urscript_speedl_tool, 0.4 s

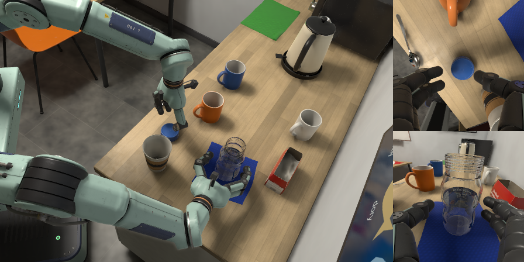R 191 868 497, 45 28 84, 88 -1 -47, 100, tips 0 -62 176, 15 61 178, -15 61 178. L 5 864 664, 0 100 0, 51 0 -86, 58, tips 0 41 168, 15 -40 169, -15 -39 168. Camera 941, 9 81 58, 99 -11 0

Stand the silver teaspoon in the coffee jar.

speedl(in_tool([0.023, 0.000, -0.170, 0.01, -0.18, 0.00]), a=5) # right
rq_move(88) # right
set_thumb([0.000, 0.000, 0.000]) # right
set_index([0.000, 0.000, 0.000]) # right
set_middle([0.000, 0.000, 0.000]) # right
speedl(in_tool([0.098, -0.122, -0.052, 0.05, 0.00, -0.14]), a=5) # left
rq_move(199) # left
set_thumb([0.000, -0.015, -0.009]) # left
set_index([0.000, 0.034, -0.011]) # left
set_middle([0.000, 0.034, -0.009]) # left
